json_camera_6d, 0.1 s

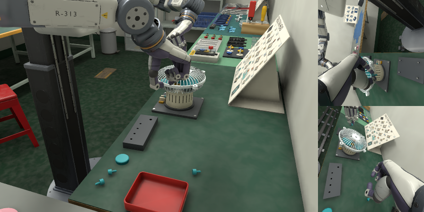R 19 -45 643, 0 88 48, 75 -32 58, 9, tips 18 30 107, 18 64 108, 7 44 74, -10 40 66, -21 39 59. L 82 -182 1001, 24 97 6, 86 -24 44, 1, tips 15 -35 124, 16 -58 125, 7 -45 63, -10 -43 56, -22 -41 51. Base. Camera 459, 0 -88 -48
{"right": {"position": [0.019, -0.045, 0.643], "rotation": [-0.664, -0.358, 0.657, 0.748, -0.321, 0.581], "gripper": 0.009, "thumb": [0.018, 0.030, 0.107], "index": [0.018, 0.064, 0.108], "middle": [0.007, 0.044, 0.074], "ring": [-0.010, 0.040, 0.066], "little": [-0.021, 0.039, 0.059]}, "left": {"position": [0.082, -0.182, 1.001], "rotation": [-0.443, 0.057, 0.895, 0.864, -0.240, 0.443], "gripper": 0.001, "thumb": [0.015, -0.035, 0.124], "index": [0.016, -0.058, 0.125], "middle": [0.007, -0.045, 0.063], "ring": [-0.010, -0.043, 0.056], "little": [-0.022, -0.041, 0.051]}, "base": [0.000, 0.000, 0.000]}

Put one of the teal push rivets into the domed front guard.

{"right": {"position": [0.019, -0.045, 0.643], "rotation": [-0.664, -0.358, 0.657, 0.748, -0.320, 0.582], "gripper": 0.009, "thumb": [0.018, 0.030, 0.107], "index": [0.018, 0.064, 0.108], "middle": [0.007, 0.043, 0.073], "ring": [-0.010, 0.040, 0.066], "little": [-0.021, 0.039, 0.059]}, "left": {"position": [0.064, -0.185, 0.985], "rotation": [-0.378, 0.223, 0.899, 0.877, -0.224, 0.425], "gripper": 0.000, "thumb": [0.016, -0.045, 0.121], "index": [0.017, -0.049, 0.122], "middle": [0.006, -0.045, 0.063], "ring": [-0.010, -0.043, 0.056], "little": [-0.021, -0.041, 0.051]}, "base": [0.000, 0.000, 0.000]}
